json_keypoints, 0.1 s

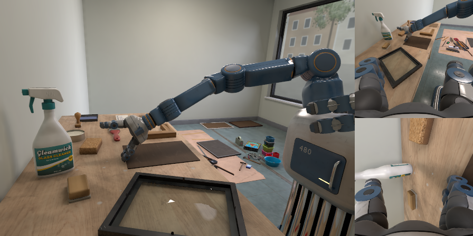R 806 -266 78, 87 0 -48, -48 0 -87, 115, tips 0 -72 116, 15 69 118, -15 69 118. L 454 210 283, 39 -85 -34, -91 -42 0, 115, tips 0 72 116, 15 -71 117, -15 -71 117. Camera 841 474 357, -32 -91 -25, -95 32 4
{"right": {"points": [701.3, -265.2, 135.8, 838.8, -265.5, 136.5, 773.6, -265.7, 18.7], "thumb": [0.0, -71.7, 115.7], "index": [15.2, 68.7, 118.2], "middle": [-15.2, 68.7, 118.2]}, "left": {"points": [406.8, 312.5, 324.0, 392.7, 182.0, 282.6, 515.0, 238.1, 282.8], "thumb": [0.0, 72.0, 115.6], "index": [15.2, -70.7, 117.3], "middle": [-15.2, -70.7, 117.3]}}

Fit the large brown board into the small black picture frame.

{"right": {"points": [679.2, -270.2, 136.2, 816.7, -270.5, 136.9, 751.5, -270.5, 19.2], "thumb": [0.0, -71.6, 115.8], "index": [15.2, 71.7, 117.2], "middle": [-15.2, 71.7, 117.2]}, "left": {"points": [406.8, 312.4, 324.0, 392.7, 182.0, 282.5, 515.1, 238.1, 282.8]}}
